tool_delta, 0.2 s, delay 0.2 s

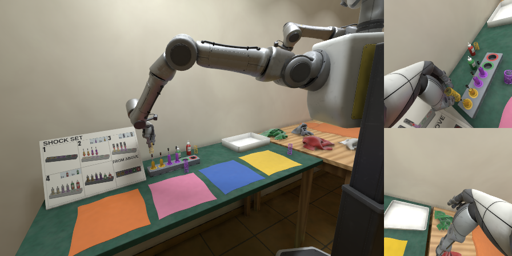R 531 -16 1131, 0 100 0, -6 0 100, 104, tips 9 -10 133, 25 112 135, 7 113 135, -11 113 131. L -241 304 879, 0 100 -1, -2 -1 -100, 17, tips 16 -32 134, 26 -66 135, 7 -66 136, -11 -46 61. Base. Camera 482, -1 25 97, 100 6 0

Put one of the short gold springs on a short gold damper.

R500500500500500500500 L501500505500500500486t500493499i499504499m500504499r500500500 B500500500
